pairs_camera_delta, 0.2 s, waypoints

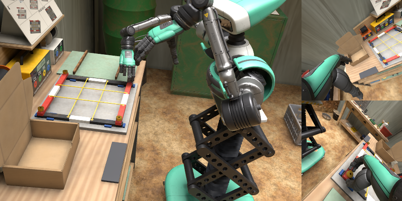R -102 -112 1569, -9 83 55, 14 56 -82, 29, tips 15 25 124, 23 69 125, 6 69 125, -10 40 66, -22 39 59. L 19 -125 978, -9 83 55, 99 4 10, 96, tips 15 12 123, 21 -106 124, 4 -106 125, -13 -107 122, -28 -104 102. Base. Camera 1701, 9 -83 -55

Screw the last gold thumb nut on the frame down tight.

R: position x=+0 y=+0 z=+0 rotation rx=+0.0 ry=+0.3 rz=+0.2 grip=-1 thumb thumb_x=+0 thumb_y=+1 thumb_z=+0 index index_x=+0 index_y=-1 index_z=+0 middle middle_x=+0 middle_y=-2 middle_z=+0 ring ring_x=+0 ring_y=+0 ring_z=+0 little little_x=+0 little_y=+0 little_z=+0 | L: position x=+0 y=+0 z=+0 | base forward=+0 left=+0 turn_left=+0.0
